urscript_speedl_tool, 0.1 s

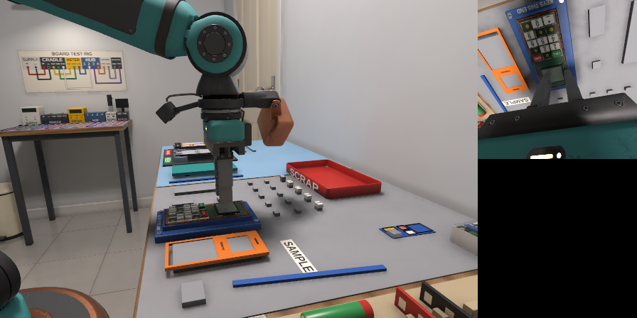R -29 162 438, -1 100 0, -23 0 97, 26. Camera 211, -1 24 97, 100 2 0

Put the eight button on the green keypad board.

speedl(in_tool([-0.204, -0.017, 0.004, 0.00, 0.00, 0.00]), a=5)
rq_move(195)
